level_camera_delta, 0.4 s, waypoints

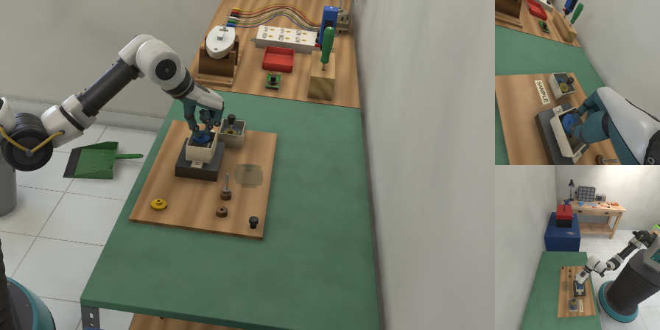R -40 699 1215, 5 100 3, 85 -5 52, 0, tips 15 35 124, 16 58 126, 6 44 65, -10 42 58, -21 40 53. Base. Camera 791, 5 54 84, 100 -9 0

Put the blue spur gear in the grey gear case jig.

R499507501499500501499t500507499i501493498m500500500r500500500l501499500 B500500500
